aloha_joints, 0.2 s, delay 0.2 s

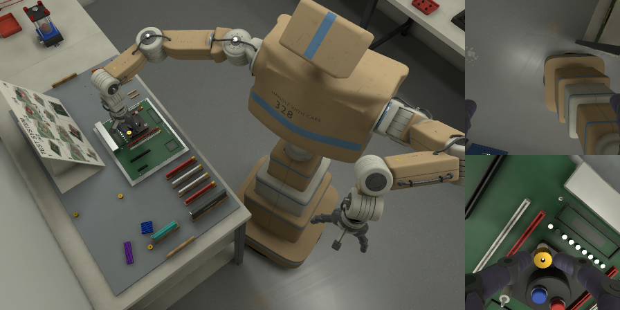R joints 70 72 -81 62 -78 -1 155, 324 -609 83, 0 0 -100, 26 -97 0, 20, tips 0 -19 146, 0 18 146. L joints 143 28 -124 105 -73 42 -111, 369 254 360, 0 0 -100, 0 -100 0, 126, tips 0 75 146, 0 -74 147. Torso joints 556. Base. Camera 773 171 1388, -39 -25 -88, -53 85 0
[2.498, 0.486, -2.169, 1.833, -1.274, 0.731, -1.931, 1.00, 0.000, 0.075, 0.146, 0.000, -0.074, 0.147, 1.221, 1.253, -1.405, 1.085, -1.358, -0.012, 2.704, 0.16, 0.000, -0.019, 0.146, 0.000, 0.018, 0.146, 0.556, 0.000, 0.000, 0.000]

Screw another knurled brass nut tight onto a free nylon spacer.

[2.498, 0.486, -2.169, 1.833, -1.274, 0.731, -1.931, 1.00, 0.000, 0.075, 0.146, 0.000, -0.074, 0.147, 1.270, 1.273, -1.385, 1.112, -1.427, -0.028, 2.711, 0.18, 0.000, -0.022, 0.146, 0.000, 0.021, 0.146, 0.556, 0.000, 0.000, 0.000]
